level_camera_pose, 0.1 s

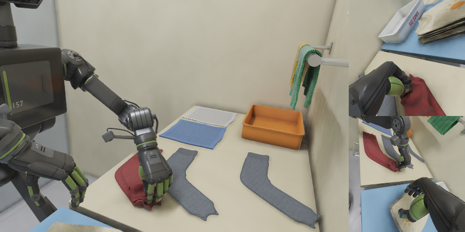R -222 349 430, 1 100 0, 93 -1 37, 48, tips 15 15 124, 21 78 126, 4 78 125, -13 79 121, -27 81 109. L -43 455 578, 0 100 1, -51 -1 86, 0, tips 14 -38 126, 21 -53 126, 4 -51 127, -12 -47 122, -27 -49 109. Base. Camera 1293, 2 34 94, 100 -5 0
R444587357501600500593499537048t500500500i500500500m500500500r500500500l500500500 L489614395500600501449499586000t500500500i500500500m500500500r500500500l500500500 B500500500

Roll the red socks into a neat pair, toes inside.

L489614395500600500449500586001t502477491i499513495m501508496
